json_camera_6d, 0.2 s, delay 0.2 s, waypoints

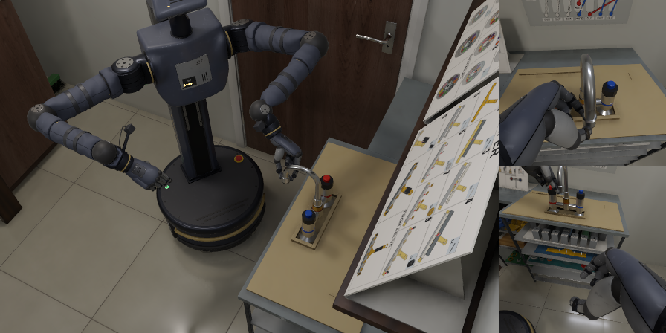R -285 34 1822, 36 23 90, 79 44 -43, 20, tips 15 22 124, 15 72 125, 6 43 74, -10 41 66, -21 40 59. L 117 31 1755, -8 95 29, -97 -14 20, 7, tips 12 -31 123, 15 -62 125, 7 -45 63, -10 -43 56, -22 -42 51. Base. Camera 1556, -7 -63 -77
{"right": {"position": [-0.285, 0.034, 1.822], "rotation": [0.491, -0.871, 0.022, 0.793, 0.436, -0.426], "gripper": 0.020, "thumb": [0.015, 0.022, 0.124], "index": [0.015, 0.072, 0.125], "middle": [0.006, 0.043, 0.074], "ring": [-0.010, 0.041, 0.066], "little": [-0.021, 0.040, 0.059]}, "left": {"position": [0.117, 0.031, 1.755], "rotation": [-0.229, 0.265, -0.936, -0.970, -0.141, 0.198], "gripper": 0.007, "thumb": [0.012, -0.031, 0.123], "index": [0.015, -0.062, 0.125], "middle": [0.007, -0.045, 0.063], "ring": [-0.010, -0.043, 0.056], "little": [-0.022, -0.042, 0.051]}, "base": [0.000, 0.000, 0.000]}

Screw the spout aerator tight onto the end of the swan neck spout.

{"right": {"position": [-0.286, 0.035, 1.822], "rotation": [0.491, -0.871, 0.021, 0.792, 0.436, -0.426], "gripper": 0.021, "thumb": [0.015, 0.021, 0.124], "index": [0.015, 0.071, 0.125], "middle": [0.006, 0.044, 0.074], "ring": [-0.010, 0.041, 0.066], "little": [-0.022, 0.040, 0.060]}, "left": {"position": [0.118, 0.034, 1.754], "rotation": [-0.332, 0.244, -0.911, -0.931, -0.240, 0.275], "gripper": 0.011, "thumb": [0.011, -0.028, 0.123], "index": [0.015, -0.066, 0.125], "middle": [0.007, -0.045, 0.063], "ring": [-0.010, -0.042, 0.056], "little": [-0.021, -0.042, 0.051]}, "base": [0.000, 0.000, 0.000]}
